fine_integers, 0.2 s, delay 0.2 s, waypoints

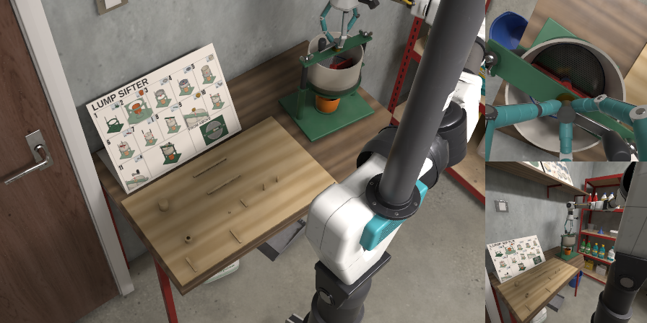R 539 -558 296, 1 0 -100, 14 99 0, 11, tips 0 -12 198, 11 6 198, -10 5 198. Base. Camera -273 545 1543, 44 -40 -81, -67 -74 0
53863,-55834,29578,2169,31243,23,1106,0,-1204,19815,1085,576,19778,-1006,548,19804,0,0,0

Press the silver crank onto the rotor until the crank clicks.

53806,-55828,29830,2154,31361,72,4202,0,1987,18446,-2800,-1549,17717,2705,-1579,17743,30,-85,5
